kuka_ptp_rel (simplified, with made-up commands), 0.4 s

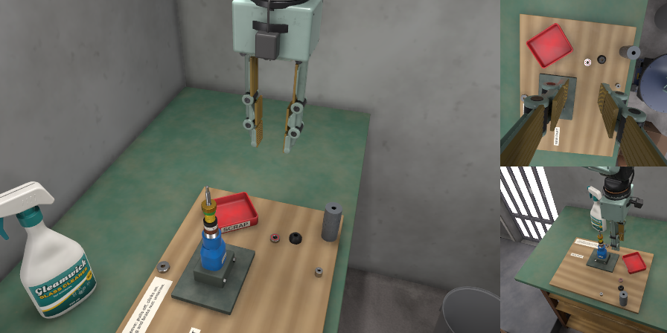R joints 11 23 104 0 53 79, 714 -138 318, 1 0 -100, -100 1 -1, 48. Torso joints 148. Camera 555 454 727, 25 -74 -62, -95 -32 0

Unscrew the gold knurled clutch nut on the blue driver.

PTP_REL {A1 -5.65, A2 2.01, A3 -5.42, A4 0.24, A5 3.32, A6 35.53}
